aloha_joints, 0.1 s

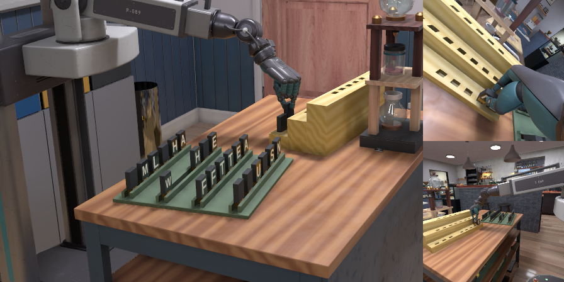R joints -6 79 54 -15 -44 25, 685 53 101, 1 0 -100, 98 -19 1, 0, tips 15 38 122, 16 60 122, 7 32 70, -8 28 65, -17 31 57. Torso joints 700. Camera 1322 -1745 664, -42 85 -33, 90 42 -5
[-0.112, 1.384, 0.054, -0.265, -0.768, 0.432, 0.00, 0.015, 0.038, 0.122, 0.016, 0.060, 0.122, 0.007, 0.032, 0.070, -0.008, 0.028, 0.065, -0.017, 0.031, 0.057, 0.700]

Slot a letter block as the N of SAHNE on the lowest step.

[-0.114, 1.374, 0.055, -0.269, -0.760, 0.438, 0.00, 0.017, 0.053, 0.116, 0.019, 0.046, 0.118, 0.007, 0.032, 0.071, -0.008, 0.029, 0.064, -0.017, 0.031, 0.058, 0.700]
